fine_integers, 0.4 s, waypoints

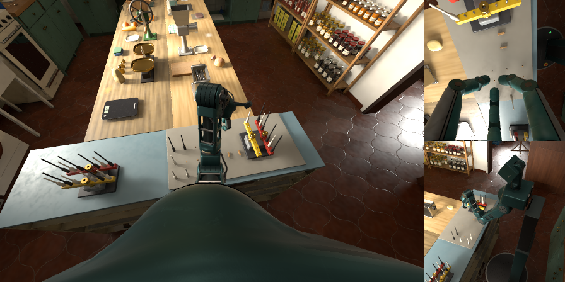R 503 -88 258, 9 -5 -99, -79 60 -10, 19, tips 0 -18 152, 15 9 153, -15 9 153. Base. Camera 99 -7 774, 53 -5 -85, -10 -100 0
50319,-8841,25795,-13649,27588,-1289,1924,0,-1826,15226,1528,882,15265,-1546,893,15254,0,0,0

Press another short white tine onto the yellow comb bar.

41905,2706,21612,-14859,26334,-1882,1908,0,-1837,15226,1540,885,15262,-1577,864,15251,-10,-1,5
